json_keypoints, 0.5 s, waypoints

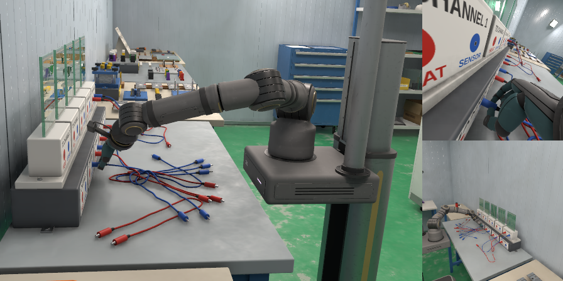R 597 62 31, 44 -6 -90, -6 -100 3, 2, tips 13 29 89, 15 48 92, 6 38 52. Base. Camera 502 1276 439, -16 -95 -26, -99 15 5
{"arm": {"points": [544.7, 69.5, 138.6, 598.1, 73.3, 30.6, 596.8, 51.7, 31.4], "thumb": [12.6, 28.9, 89.4], "index": [15.3, 48.1, 91.5], "middle": [5.6, 38.1, 52.1]}, "base": [0.0, 0.0, 0.000]}

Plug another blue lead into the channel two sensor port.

{"arm": {"points": [535.2, 69.4, 162.0, 589.3, 74.5, 53.9, 585.5, 43.8, 55.0], "thumb": [12.4, 20.9, 89.5], "index": [14.1, 56.0, 90.9], "middle": [5.6, 37.1, 54.1]}, "base": [-0.1, 0.0, 0.000]}
